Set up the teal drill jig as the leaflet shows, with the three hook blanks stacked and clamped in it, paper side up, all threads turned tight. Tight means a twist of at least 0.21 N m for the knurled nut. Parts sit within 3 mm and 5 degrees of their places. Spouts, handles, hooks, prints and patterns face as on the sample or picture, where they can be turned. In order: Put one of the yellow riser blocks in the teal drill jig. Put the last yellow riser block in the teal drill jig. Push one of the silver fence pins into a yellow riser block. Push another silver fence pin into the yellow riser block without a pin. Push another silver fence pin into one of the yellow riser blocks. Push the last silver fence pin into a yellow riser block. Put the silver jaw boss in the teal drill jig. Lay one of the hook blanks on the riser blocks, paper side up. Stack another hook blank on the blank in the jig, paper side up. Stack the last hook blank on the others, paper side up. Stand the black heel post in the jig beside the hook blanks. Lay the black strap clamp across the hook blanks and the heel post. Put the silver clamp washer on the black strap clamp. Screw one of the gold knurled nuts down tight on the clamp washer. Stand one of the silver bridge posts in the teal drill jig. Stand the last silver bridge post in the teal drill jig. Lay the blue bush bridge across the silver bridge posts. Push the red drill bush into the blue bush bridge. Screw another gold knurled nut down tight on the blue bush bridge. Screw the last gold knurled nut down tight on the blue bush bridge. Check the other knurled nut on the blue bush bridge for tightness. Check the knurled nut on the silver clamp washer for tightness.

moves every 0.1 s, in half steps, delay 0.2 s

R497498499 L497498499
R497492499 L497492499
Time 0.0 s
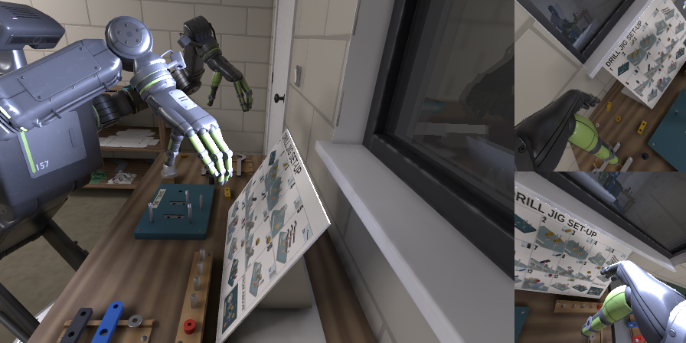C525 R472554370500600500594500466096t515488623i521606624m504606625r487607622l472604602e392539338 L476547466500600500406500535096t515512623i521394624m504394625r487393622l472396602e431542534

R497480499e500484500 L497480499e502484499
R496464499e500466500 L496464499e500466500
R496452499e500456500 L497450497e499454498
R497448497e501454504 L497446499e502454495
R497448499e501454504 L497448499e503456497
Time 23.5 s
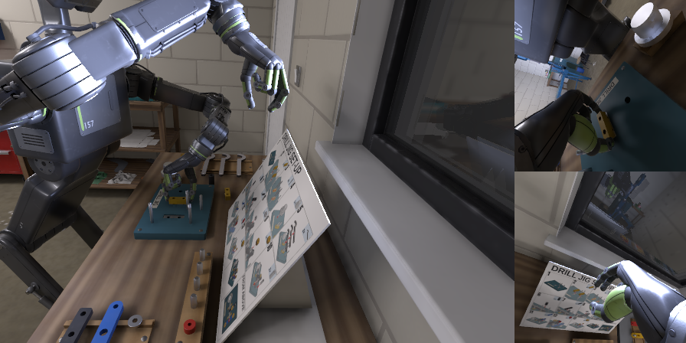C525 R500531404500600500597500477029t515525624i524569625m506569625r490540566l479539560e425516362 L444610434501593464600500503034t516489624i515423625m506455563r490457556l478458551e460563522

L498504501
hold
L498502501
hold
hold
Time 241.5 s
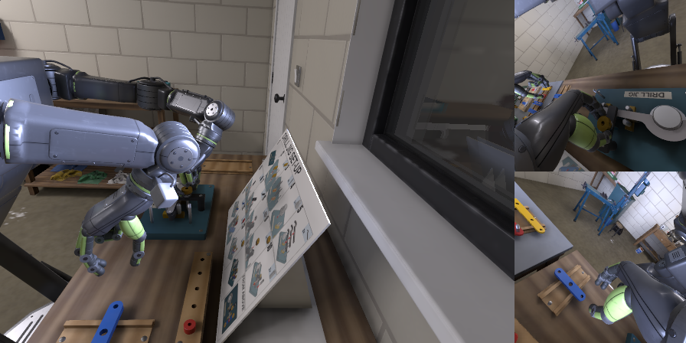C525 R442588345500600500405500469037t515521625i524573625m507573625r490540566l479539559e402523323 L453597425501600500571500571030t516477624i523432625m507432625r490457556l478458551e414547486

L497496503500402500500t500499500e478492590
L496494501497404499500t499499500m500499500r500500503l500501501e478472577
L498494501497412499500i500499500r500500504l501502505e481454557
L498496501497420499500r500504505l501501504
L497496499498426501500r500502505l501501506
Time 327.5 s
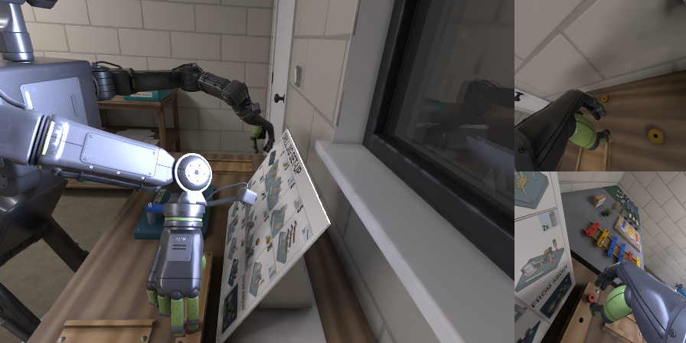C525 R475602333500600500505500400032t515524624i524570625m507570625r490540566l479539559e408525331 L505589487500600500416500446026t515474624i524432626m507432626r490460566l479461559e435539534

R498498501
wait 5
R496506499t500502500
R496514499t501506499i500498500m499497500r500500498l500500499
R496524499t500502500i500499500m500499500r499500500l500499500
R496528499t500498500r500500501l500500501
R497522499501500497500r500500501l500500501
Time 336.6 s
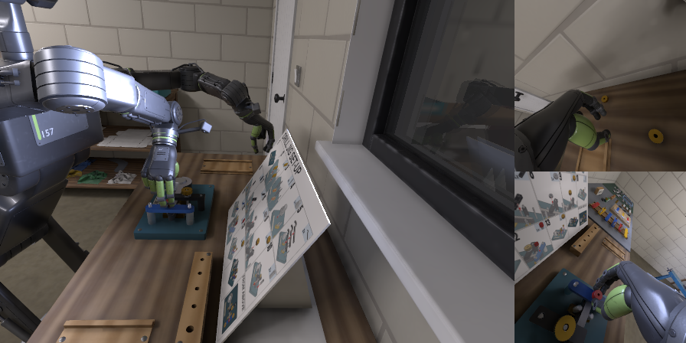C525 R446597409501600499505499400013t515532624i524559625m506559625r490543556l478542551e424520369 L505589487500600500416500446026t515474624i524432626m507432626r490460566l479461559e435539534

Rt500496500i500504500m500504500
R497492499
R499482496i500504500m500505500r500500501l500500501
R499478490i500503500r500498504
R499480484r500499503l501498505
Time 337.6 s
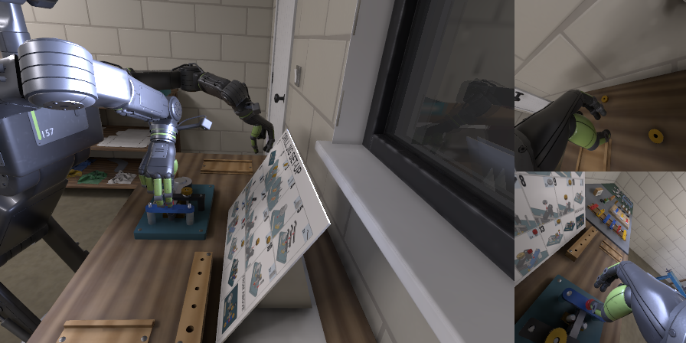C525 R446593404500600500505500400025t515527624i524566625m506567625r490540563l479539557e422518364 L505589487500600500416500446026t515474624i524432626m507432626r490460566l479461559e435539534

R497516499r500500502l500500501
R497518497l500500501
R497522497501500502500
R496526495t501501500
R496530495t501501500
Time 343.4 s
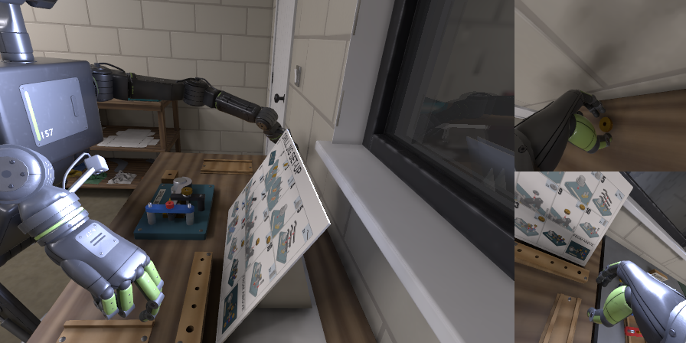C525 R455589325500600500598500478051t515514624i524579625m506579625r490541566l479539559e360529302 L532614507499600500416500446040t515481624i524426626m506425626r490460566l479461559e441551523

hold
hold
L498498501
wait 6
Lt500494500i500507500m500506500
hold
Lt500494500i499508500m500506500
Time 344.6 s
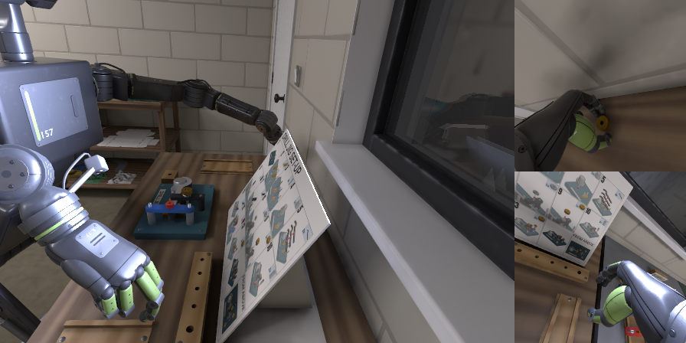C525 R454589325500600500598500478051t515514624i524579625m506579625r490541566l479539559e360529302 L532615507499600500416500446040t515480624i524426626m506426626r490460566l479461559e441551523

Lt500495500i499507499m500506499
Lt500496500i500507499m500506499
Lt500499500i500502500m500501500
Lt501493498i500503499m500502499r500500499
Lt501487496i499505498m500504498r500500497l500500498
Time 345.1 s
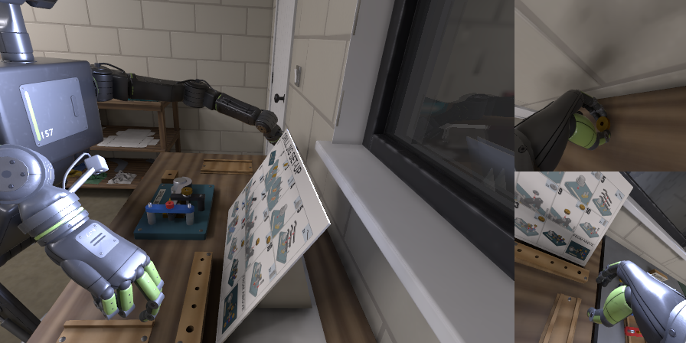C525 R454589325500600500598500478051t515514624i524579625m506579625r490541566l479539559e360529302 L532615507499600500416500446025t515475625i524436626m506434625r490460566l479461559e441551523

Lt501484495i499508497m500506497
Lr500500497l501500497
L498494501t502486497m500507498r500500497
L498486501r500500497l501499498
L491474492i498508498r500500497l500500498
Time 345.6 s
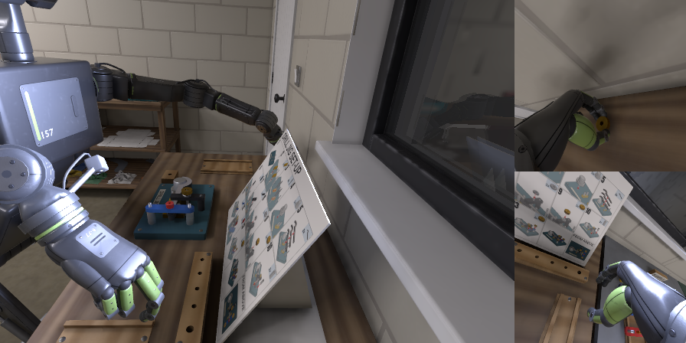C525 R455589325500600500598500478051t515514624i524579625m506579625r490541566l479539559e360529302 L532615507499600500416500446022t515472624i524436625m506434625r490460563l479461557e441551523

L475466477
L458462457r500499497l500500498
L441464440
L430466425e496480512
L426470419500498500500r499499498l500499498
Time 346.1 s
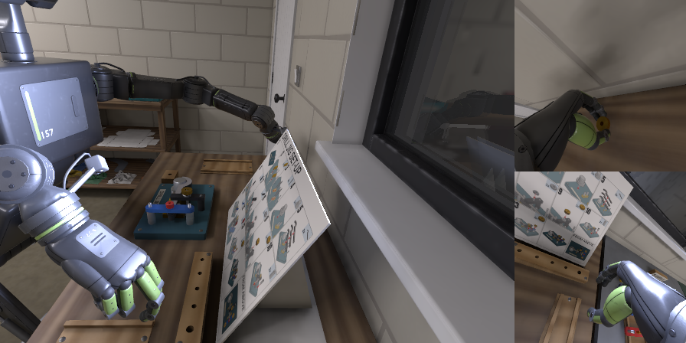C525 R454589325500600500598500478051t515514624i524579625m506579625r490541566l479539559e360529302 L526608501500600500416500446023t515473624i524436625m506434625r490459558l479460553e439548528

L426474418500496500500
L426476419498496501500
L426478418498496501500r500498499l500499499
L426478418501496502500e519488468
L427478415501494502500
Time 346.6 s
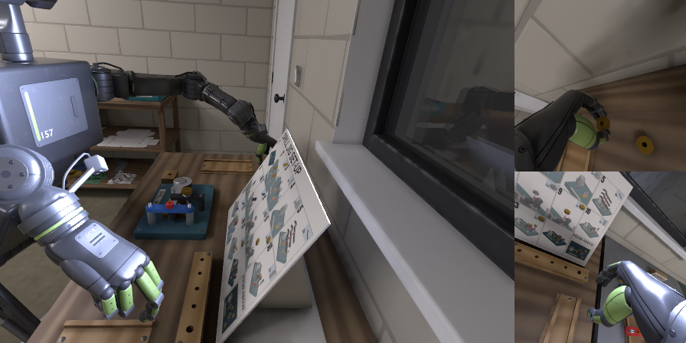C525 R454589325500600500598500478051t515514624i524579625m506579625r490541566l479539559e360529302 L507601479501600500417501444023t515473624i524436625m506434625r490458556l478459551e439545527

L429478414499492503500
L429480414499490503500
L431476414500488500500e529486429
Re503494501 L434476412500484500500e529458416
L438474411501480502500e525442405
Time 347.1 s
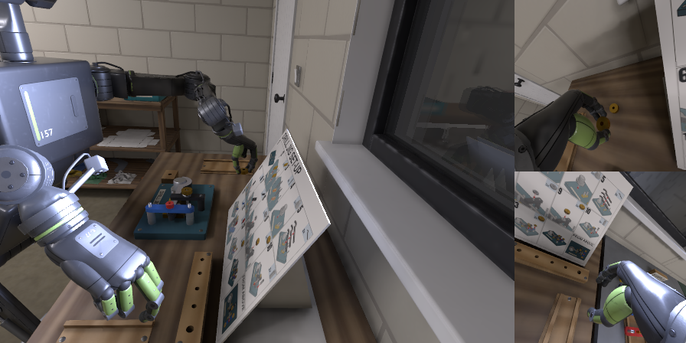C525 R454589325500600500598500478051t515514624i524579625m506579625r490541566l479539559e360529302 L487596457500600500421500438023t515473624i524436625m506434625r490457555l478458551e446543513

L444476411501474502500e518442390
L453478410500468500500e508440379
L455484410500464500500e496444377
L452492409498466501500e486456378
L450498414498474501500e482482392
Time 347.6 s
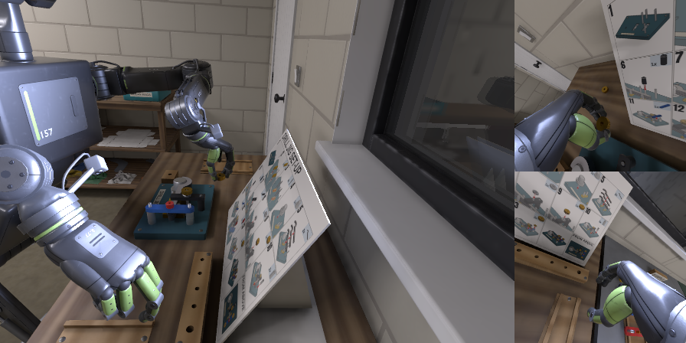C525 R454589325500600500598500478051t515514624i524579625m506579625r490541566l479539559e360528302 L473591435500600501435501424023t515473624i524436625m506434625r490457555l478458551e450530490

L448504423500482500500
L454510440500488500500e488532434
L467510458e493538454
L480508477
L490506491
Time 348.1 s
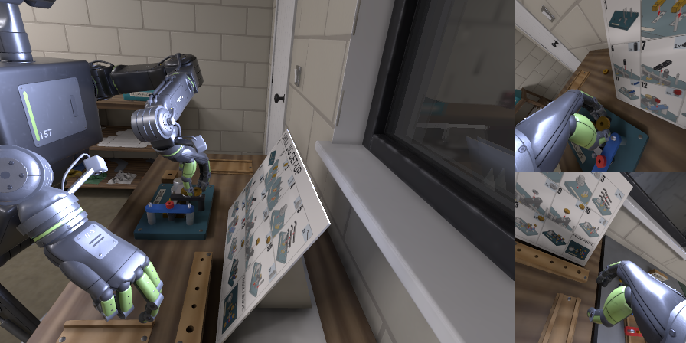C525 R454589325500600500598500478051t515514624i524579625m506579625r490541566l479539559e360528302 L460591412500600501454501411023t515473624i524436625m506434625r490457555l478458551e446528463

L495504498
hold
hold
hold
hold
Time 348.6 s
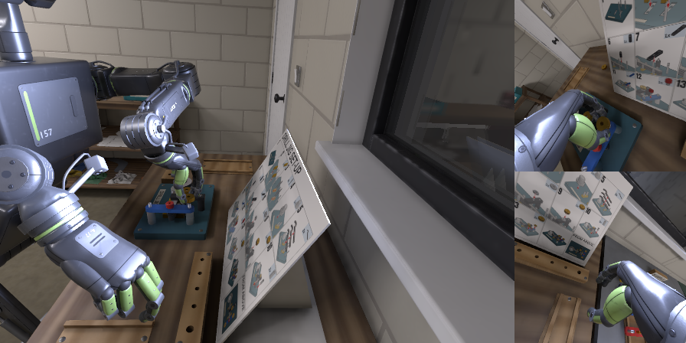C525 R454589325500600500598500478051t515514624i524579625m506579625r490541566l479539559e360528302 L458593409500600501454501411023t515473624i524436625m506434625r490457555l478458551e445531460

L499496504
L500496506
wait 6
L499500503499500503500
L499502503
L499504503501500502500
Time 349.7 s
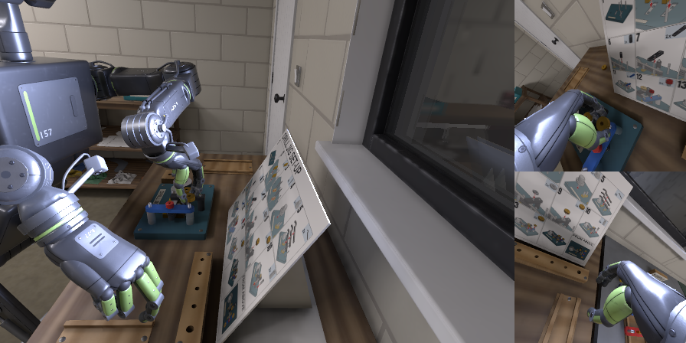C525 R454589325500600500598500478051t515514624i524579625m506579625r490541566l479539559e360528302 L458593409500600501454501411023t515473624i524436625m506434625r490457555l478458551e445531460

L498504501501500502500
L498504501
L499504503
L499504504
L499504503
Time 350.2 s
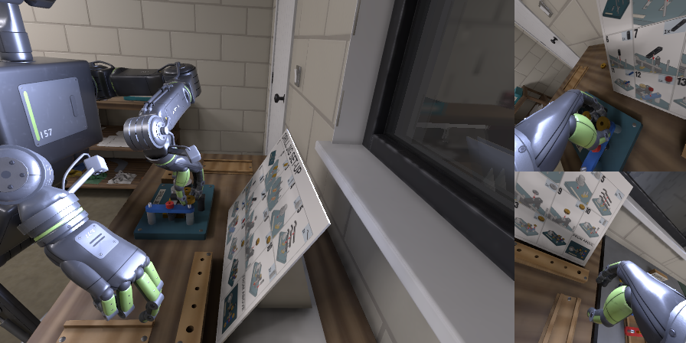C525 R454589325500600500598500478051t515514624i524579625m506579625r490541566l479539559e360528302 L458595409498600501454500411023t515473624i524436625m506434625r490457555l478458551e445532460

L499504503
Le501516497
Re502508499 L497500503
hold
hold
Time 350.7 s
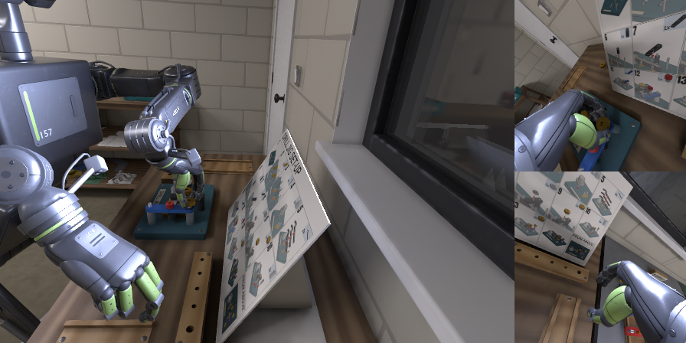C525 R454589325500600500598500478051t515514624i524579625m506579625r490541566l479539559e360528302 L458596409498600501454500411023t515473624i524436625m506434625r490457555l478458551e446534460

hold
R497496503 L499498503
L499498503500504500500
L499498503501522502500
L499498503501546502500e506500519
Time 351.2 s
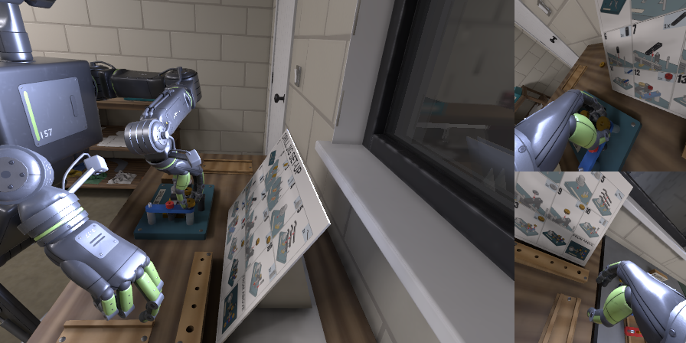C525 R454589325500600500598500478051t515514624i524579625m506579625r490541566l479539559e360529302 L458597409498600501454500411023t515473624i524436626m506434625r490457555l478458551e446535460

L498498501498574501500
L498498501498596501500
L498498501498604501500
L496498501500606500500
L496498501500606500500e507482582
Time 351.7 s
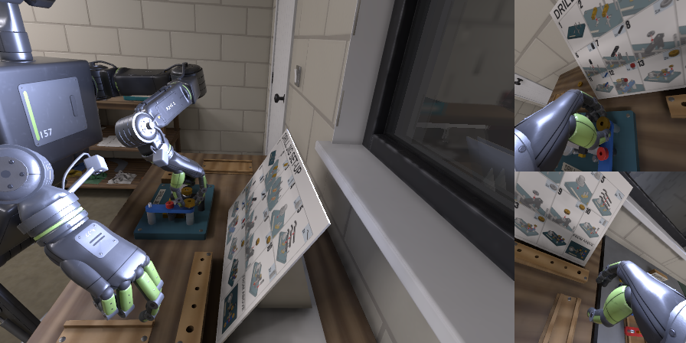C525 R454589325500600500598500478051t515514624i524579625m506579625r490541566l479539559e360529302 L458597409498600502407499463023t516473624i524436626m506435625r490457555l478458551e449532472

L496498501498606501500
L496498501498606501500e498492594
L496498501498606501500
L496498501498600501500
L494500502498594501500e490498552
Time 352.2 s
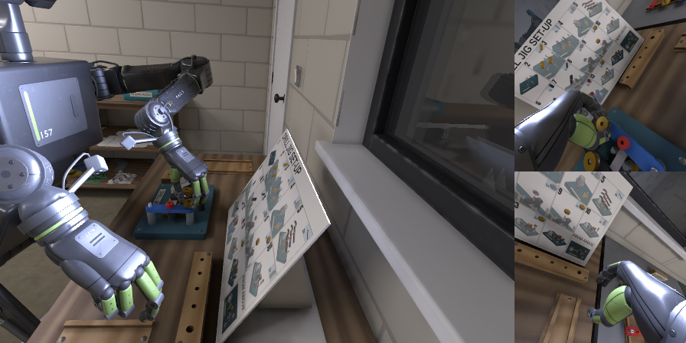C525 R454589325500600500598500478051t515514624i524579625m506579625r490541566l479539559e360529302 L458597409501600503418499557023t516473624i524436626m506435625r490457555l478458551e449529496

L494500502500584500500
L496498501497574499500t500485496i499507498
L496498501497568499500
L498498501497566499500e503532503
L498498501500568500500e506566504
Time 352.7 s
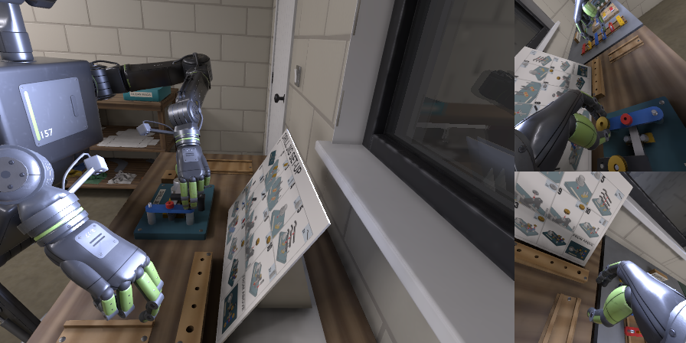C525 R454589325500600500598500478051t515514624i524579625m506579625r490541566l479539559e360529302 L458597409502600502473499596022t515473624i524436625m506435625r490457555l478458551e447528505

Re504500501 L498498501500570500500e506590494
L498500501500574500500
L498500501500586500500
L496500501500598500500
L496500501500604500500
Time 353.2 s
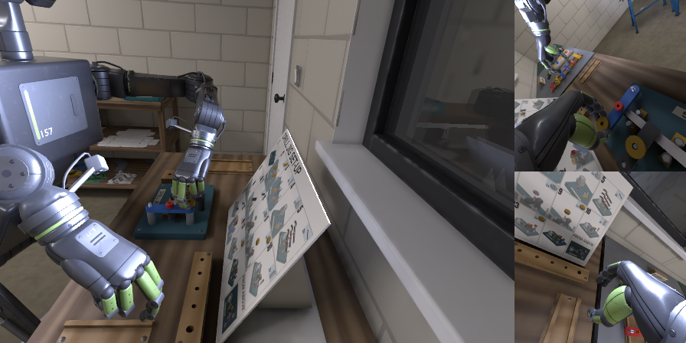C525 R454589325500600500598500478051t515514624i524579625m506579625r490541566l479539559e360529302 L458597409503600500537499593023t516473625i524436625m506435625r490457555l478458551e448543504

L496500501500602500500
L496500501502586499500
L496498501502560499500
L496498501502532499500t498485495m500505498e500492458
hold
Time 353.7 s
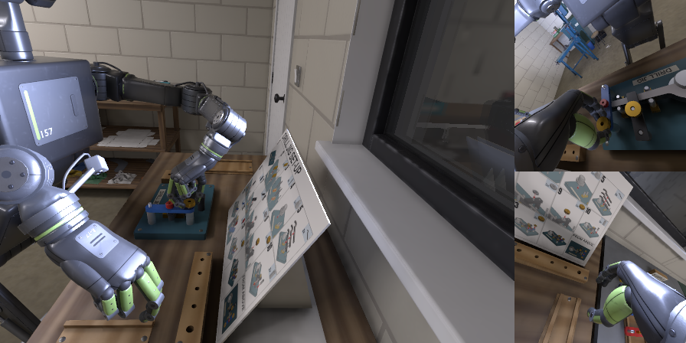C525 R455589325500600500598500478051t515514624i524579625m506579625r490541566l479539559e360529302 L458597409501600497594500534023t517473625i524436625m506436625r490457555l478458551e450548484

hold
hold
Lt498489498i500505499m500503499
Lt500497500i500501500m500501500
L496500501502498499500t500501500i500499500m500499500
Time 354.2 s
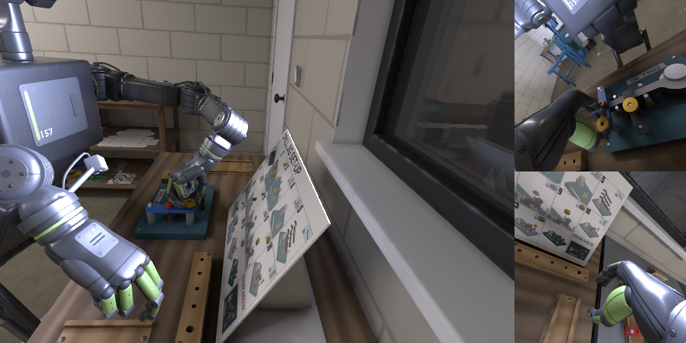C525 R454589325500600500598500478051t515514624i524579625m506579625r490541566l479539559e360530302 L458597409501600497597500526023t516473624i524436625m506435625r490457555l478458551e450547480

L496500501502492499500t500503500i499496500m500497500
L497498503502476499500m500496500
L499496503500454500500
L499496504500426500500i500499500e500502570
L498496505500406500500
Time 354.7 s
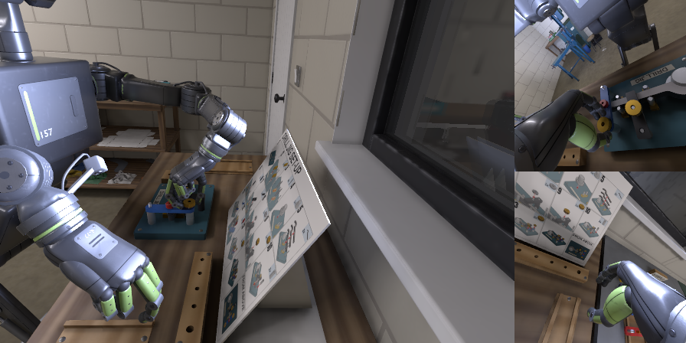C525 R454589325500600500598500478051t515514624i524579625m506579625r490541566l479539559e360530302 L457597408502600498590500543031t516478625i523432626m506431625r490457555l478458551e450548485

L498496505500398500500e492482589
Re503494501 L499496503500398500500t500499500i500498500m500499500r500502502l500501502
L498496501498410501500t499499500r500501504l500501503e492452551
L497494499498422501500r500502507l501502506
L498496501498428501500l500500504
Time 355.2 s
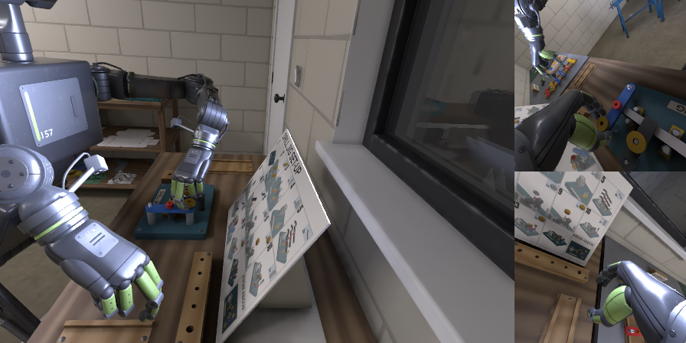C525 R454588325500600500598500478051t515514624i524579625m506579625r490541566l479539559e360529302 L458596409502600500524499597031t516477624i523431626m506430625r490458558l478459552e448541505

L496498501498430501500r500500502l500500502e496470508
L497498503501430502500r500500502l500500502e500494500
L499496503501428502500r500500502
L500496500500420500500
L500498500499412498500r500500502l501500501
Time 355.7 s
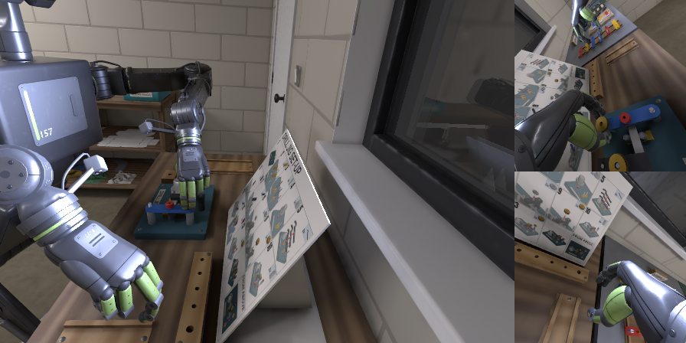C525 R454588325500600500598500478051t515514624i524579625m506579625r490541566l479539559e360528302 L457596409501600502459499591031t515477624i523430626m506430625r490459564l478460558e448535507

L500498500499404498500l501500501
L500498500498398501500e511506420
L501498502498394501500l500501501
L501500502500392500500e503508398
Re504502501 L499500503502392499500e496506400
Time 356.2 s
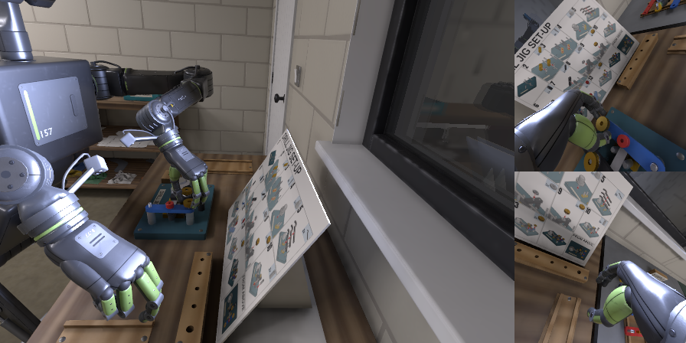C525 R454589325500600500598500478051t515514624i524579625m506579625r490541566l479539559e360529302 L458596409499600500403499526032t515477624i523430626m506430625r490459566l479461559e450537490

L499500503502392499500e489478400
L499502504502394499500e484476410
L499496503500392500500
L497500503500406500500e486524439
L499502504500430500500e488510458
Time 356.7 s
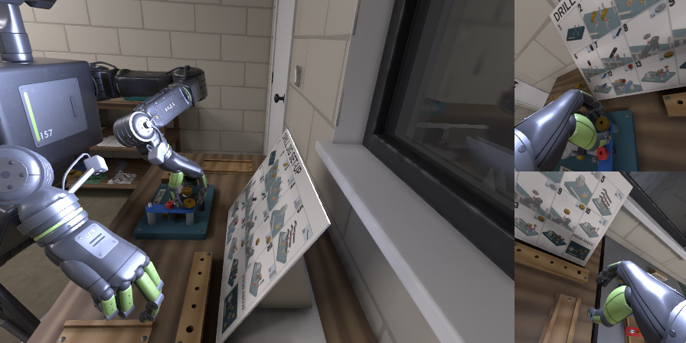C525 R454589325500600500598500478051t515514624i524579625m506579625r490541566l479539559e360530302 L458597409500600499426500433032t515477624i523430626m506430625r490459566l478461559e448536467

L501500504500458500500
L499500503500482500500
L496496501500496500500
hold
L499498503t500498500i500502500m500501500
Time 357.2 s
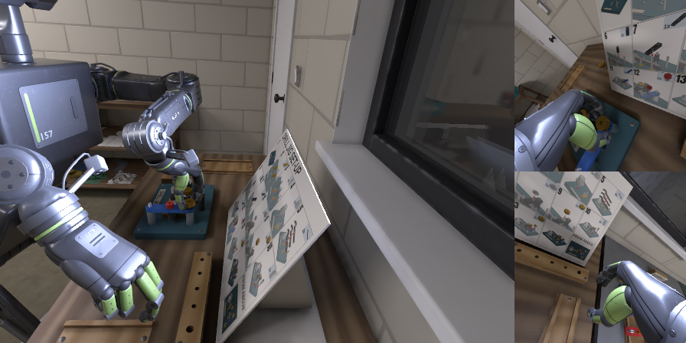C525 R454589325500600500598500478051t515514624i524579625m506579625r490541566l479539559e360530302 L458597409500600500454500411032t515477624i523430626m506430625r490459566l478461559e446538461

Lt500495500i500506500m500505500
Lt499495500m500505500
Lt500499500i500501500m500501500
Lt500495499i500503499m500502499l501500499
Lt501488497i499506498m500504498r500500497l501500497
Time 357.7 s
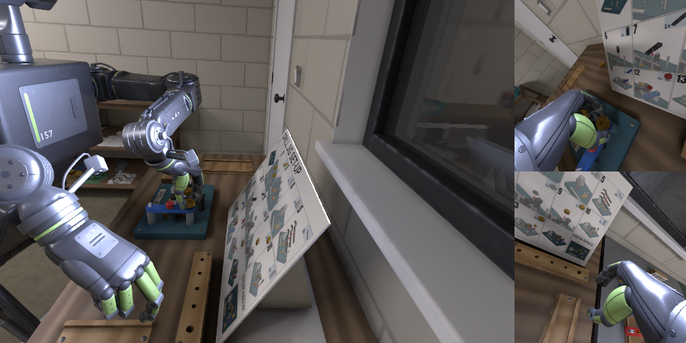C525 R454589325500600500598500478051t515514624i524579625m506579625r490541566l479539559e360530302 L458597409500600500454500411026t515474625i524433626m506433626r490459566l478461559e446538461

Lt501484495i499508497m500507497
L499498503500514500500r500500497l501500497
L499498503500536500500t502484495i499510497m500509497r500500497l501499497e503478509
L499496503500562500500i499510498e504450524
L499498503498588501500r500500497l500500498
L499498503498602501500l500500498e510464560
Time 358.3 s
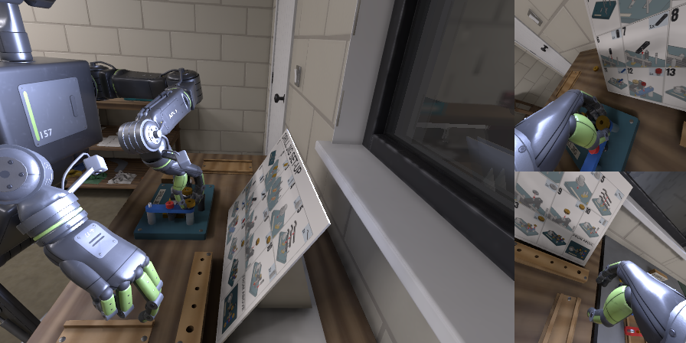C525 R455588325500600500598500478051t515514624i524579625m506579625r490541566l479539559e360529302 L458597409500600500433500426022t516471624i524435625m506434625r490459561l479460554e447533464

L499498503500606500500r500499497e512478578
L498498501500608500500
L498498501498608501500i498508498l500499499
L496498501498606501500m500507498r499499498e501494595
L496498501498606501500
